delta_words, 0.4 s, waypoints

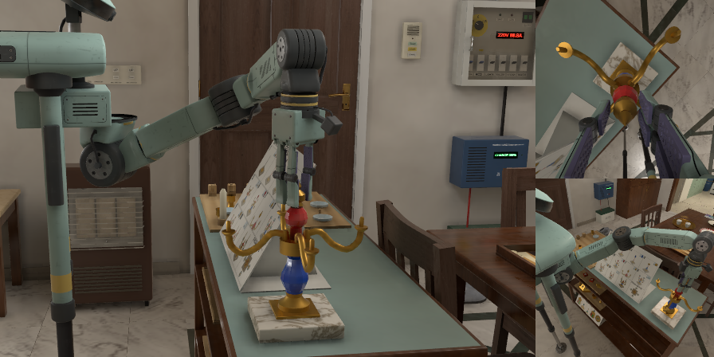R 55 267 1146, 0 100 1, -68 0 -73, 38. Base. Camera 515, 0 21 98, 100 -2 0

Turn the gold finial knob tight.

R right 0 ccw 46 B500500500
